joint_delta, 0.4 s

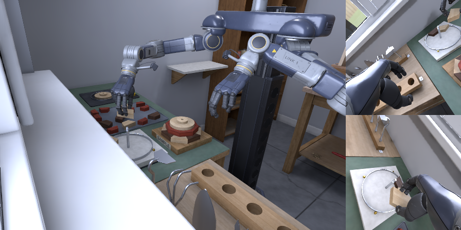R joints 38 79 -83 76 78 -57 -1, 609 -133 161, -1 0 -100, 79 61 -1, 33, tips 15 24 124, 24 72 125, 7 72 125, -10 43 55, -22 42 51. L joints 60 77 -74 130 56 -94 61, 409 188 233, 0 0 -100, -100 0 0, 52, tips 15 -14 124, 24 -80 125, 7 -80 125, -10 -40 66, -22 -39 60. Torso joints 568. Base. Camera 963 642 533, -55 -72 -42, -81 59 4

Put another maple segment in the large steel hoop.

R305516546273562499365486t506541482i497477493m498477491r500500500l500500500 L500500501501501500500499t500500500i500500500m500500500r500499500l500500501 B500500500
